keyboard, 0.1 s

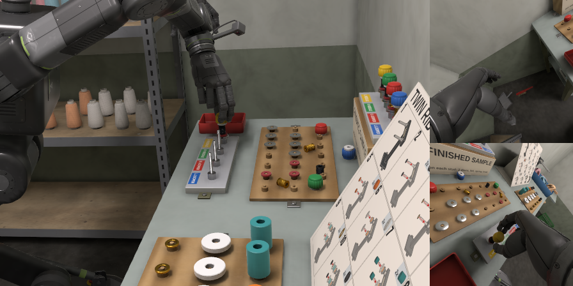R -16 424 1175, 1 100 -3, 31 -3 -95, 31, tips 15 23 125, 24 70 125, 6 70 125, -10 40 66, -22 39 59. L -79 312 1564, 0 100 0, -99 0 -12, 96, tips 15 12 123, 21 -106 124, 4 -106 125, -13 -107 122, -28 -104 102. Base. Camera 508, -3 39 92, 100 7 0

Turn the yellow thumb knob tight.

R> q12 x1
